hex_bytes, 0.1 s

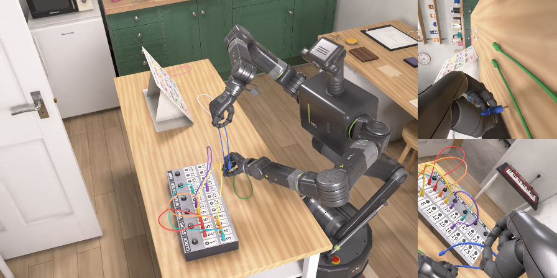R -7 925 1206, 0 100 0, -88 0 -48, 0, tips 17 40 107, 19 51 108, 7 45 63, -10 43 56, -22 42 51. L -5 1174 1224, -75 65 10, -4 11 -99, 8, tips 15 -33 124, 24 -57 126, 6 -57 126, -9 -40 66, -21 -39 60. Base. Camera 1213, -4 63 78, 100 6 0

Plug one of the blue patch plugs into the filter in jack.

800800800800800800FFF800800800800800800800800800800800800800800800800800800800800800FFF7FF8348027F57CC80280081B802800800800800800800800800800
